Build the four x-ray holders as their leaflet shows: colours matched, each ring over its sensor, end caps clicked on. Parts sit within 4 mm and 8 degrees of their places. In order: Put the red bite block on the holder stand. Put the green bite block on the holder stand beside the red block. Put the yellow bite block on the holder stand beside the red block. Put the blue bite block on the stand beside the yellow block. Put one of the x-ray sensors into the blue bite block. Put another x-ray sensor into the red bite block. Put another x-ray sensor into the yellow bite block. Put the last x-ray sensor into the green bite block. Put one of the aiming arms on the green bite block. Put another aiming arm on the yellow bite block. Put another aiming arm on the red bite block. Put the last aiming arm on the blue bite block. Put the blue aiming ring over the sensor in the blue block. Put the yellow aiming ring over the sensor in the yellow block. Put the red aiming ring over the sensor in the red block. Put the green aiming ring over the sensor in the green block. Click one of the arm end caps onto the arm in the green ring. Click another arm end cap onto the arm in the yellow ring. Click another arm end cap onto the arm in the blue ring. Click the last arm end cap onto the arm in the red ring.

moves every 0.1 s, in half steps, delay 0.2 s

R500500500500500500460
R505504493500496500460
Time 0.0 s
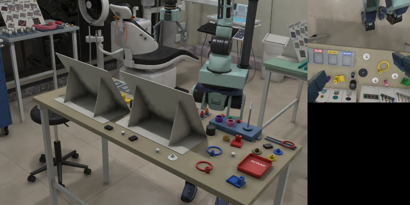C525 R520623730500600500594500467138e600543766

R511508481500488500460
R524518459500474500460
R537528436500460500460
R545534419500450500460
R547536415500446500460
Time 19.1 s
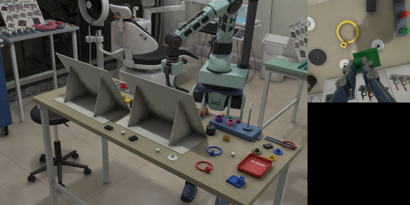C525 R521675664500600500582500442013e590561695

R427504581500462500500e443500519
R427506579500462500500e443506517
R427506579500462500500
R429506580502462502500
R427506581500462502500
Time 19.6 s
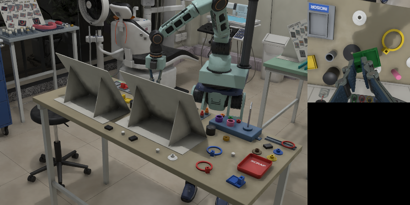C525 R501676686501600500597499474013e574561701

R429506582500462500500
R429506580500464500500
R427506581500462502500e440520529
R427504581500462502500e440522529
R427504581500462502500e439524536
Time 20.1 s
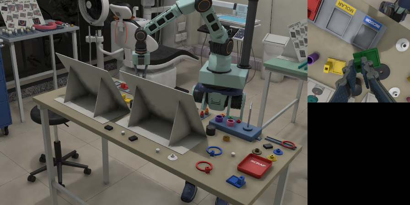C525 R481678708501600500599499510013e556564709

R427506579500462502500
R427506581500462502500
R427506581500462502500
R427506581500462500500
R427508579500464500500
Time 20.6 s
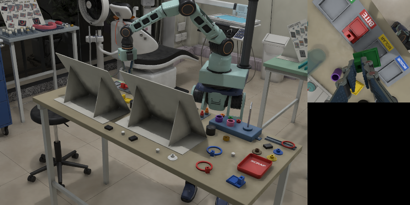C525 R461680730500600500589500545013e539571720

R432514576500466502500e447550550
R441522565500470502500e454552542
R455528549500476502500
R474528529502486502500
R489524511502494502500
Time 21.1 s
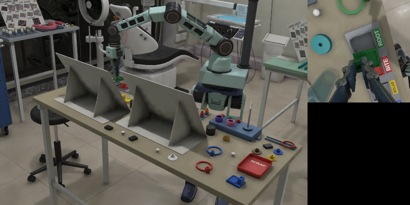C525 R442683751501600500570499571013e523585734

R496514501
R500504500500500502500
hold
hold
R498506500
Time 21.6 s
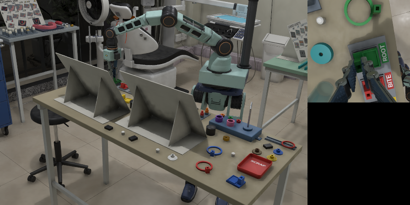C525 R438688755500600500565500576013e520590737

R498514502
R500518502
R500516500
R500510498
R500508500
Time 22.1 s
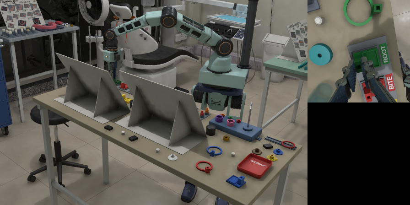C525 R438690755500600500565500576013e519591737

hold
hold
R500504500500500498514
R500504500500500498512
R500502500500500500500
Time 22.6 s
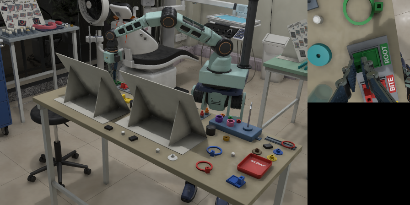C525 R438692755499600500565500576013e519591737

hold
hold
R498500500
hold
R500500500
hold
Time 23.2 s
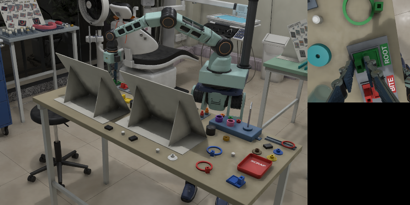C525 R438692755500600500565500576025e519592738

R500492500
R500478500
R500458498500502500500
R501436494500508500500
R506438485500522500515
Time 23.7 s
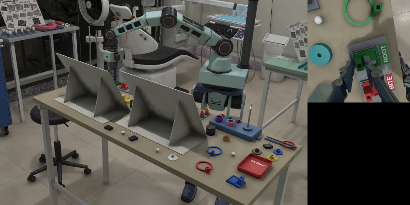C525 R438689755500600500565500576025e519591738

R512456473500542500500
R515480462500560500500e515488462
R516494454500570500500
R517500450500578500500
R516502452500578500500
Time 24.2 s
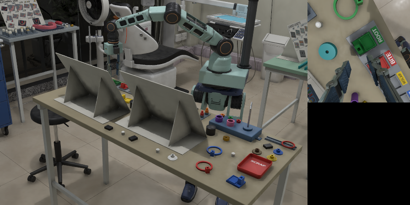C525 R441677748500600500588500547040e524584733

R518502452500578500500
R519502450500578500500
R519502450500578500500e516506452
R519502450500580498500
R519502450500578498500
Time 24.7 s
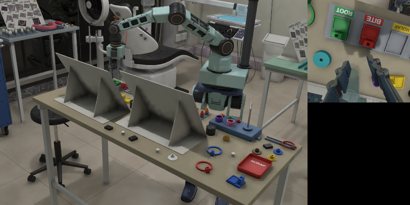C525 R446678734499600500597501475040e529583721

R519500450500578500500
R519502448500578500500
R519502450500580500500
R519502450500578500500e522512456
R519502448500578500500e522514454
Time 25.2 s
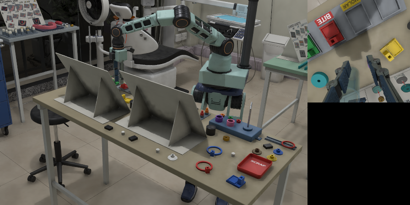C525 R451678720500600500554500416040e534584709

R519504448500580500500e522514458
R516504452500580500500e521514462
R516512456500572500500e519518466
R513522459500560500500
R510528471500542500500
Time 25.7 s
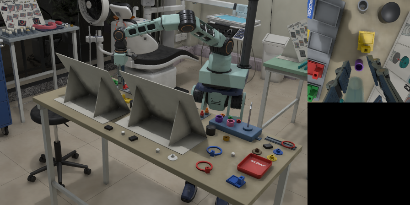C525 R456679707500600500483500401040e540588698

R506528487500522500500
R502520496500508500500
hold
hold
hold
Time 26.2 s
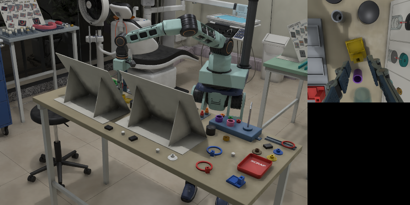C525 R458685702500600500457501410040e542592693

R502508502
R504518502500502500500
R502530500
R502536498
R502530500
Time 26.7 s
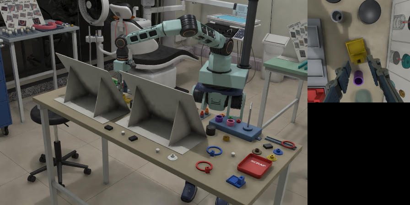C525 R458688702500600500456500410040e542592693

R500518502
R500508500
hold
hold
R500500500500500500473
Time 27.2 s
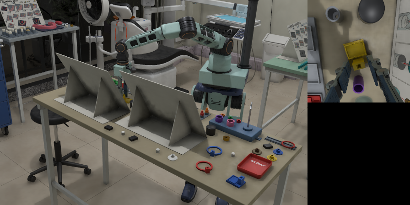C525 R459694702500600500456500410040e541595692

hold
hold
hold
hold
hold
hold
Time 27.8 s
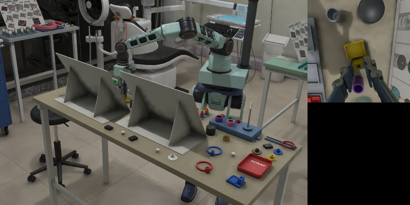C525 R459694702500600500456500410023e541595692

hold
R500486500
R500470500
R500448500e512480502
R502434502500498500500e514474504
R503436506500492500500e513470510
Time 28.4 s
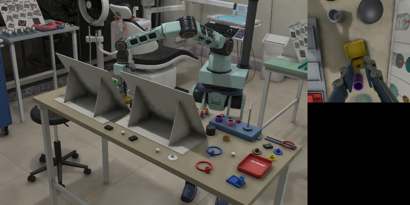C525 R459691702500600500456500410023e541593692

R506454515500482500500e508474513
R511476526500462498500e508472515
R517494537500444498500e506470519
R520504545500434500500e507466523
R524504551500428500500e507466527
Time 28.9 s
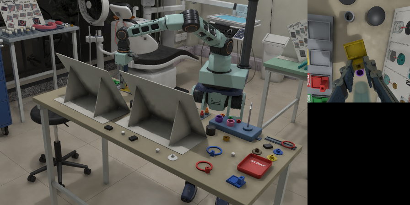C525 R460677705500600500472500404023e545586695

R524504551500428498500e504466529
R526506550500426498500e504466533
R524510549500428498500e502470533
R524516547500430498500e500474532
R519528539500442500500e495486526
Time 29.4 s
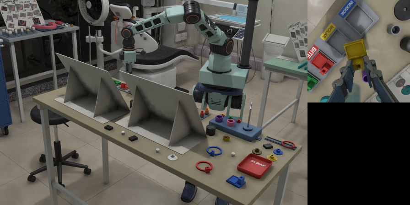C525 R466678718500600500537500407023e546576703

R514540530500456500500
R506534515502476500500
R503524506502490500500
R502512500
hold
